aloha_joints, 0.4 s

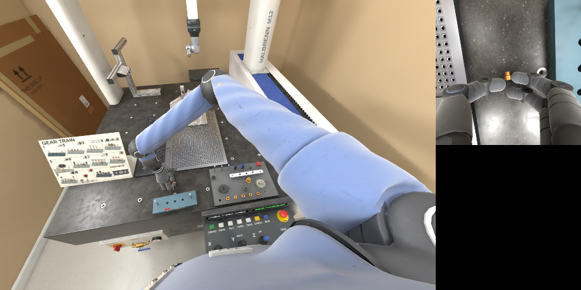R joints 85 -4 -124 87 -66 -3 16, 643 120 2, 0 -18 -98, -97 25 -5, 5, tips 0 -17 159, 15 15 161, -15 8 158. Torso joints 923. Base. Camera 134 -23 873, 63 -19 -75, -28 -96 0
[1.485, -0.061, -2.167, 1.520, -1.157, -0.060, 0.288, 0.04, 0.000, -0.017, 0.159, 0.015, 0.015, 0.161, -0.015, 0.008, 0.158, 0.923, 0.000, 0.000, 0.000]

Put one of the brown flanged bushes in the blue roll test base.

[1.489, 0.078, -2.134, 1.644, -0.987, -0.134, 0.252, 0.00, 0.000, -0.013, 0.157, 0.015, 0.008, 0.158, -0.015, 0.008, 0.159, 0.920, 0.000, 0.000, 0.000]
